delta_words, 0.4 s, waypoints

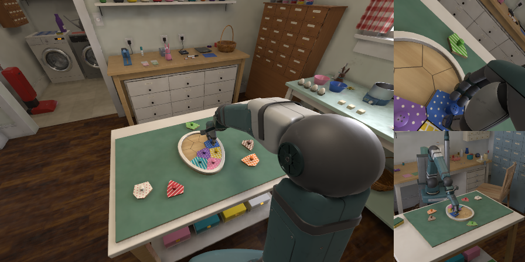R 72 526 539, 6 100 -5, -24 7 97, 24, tips 15 27 125, 24 66 125, 7 67 126. Base. Camera 574, 0 66 75, 100 0 0

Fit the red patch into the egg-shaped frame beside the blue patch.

R left 18 up 25 near 26 tipnear 1 ccw 2 open 1t500500500i500500500m500500500 B500500500
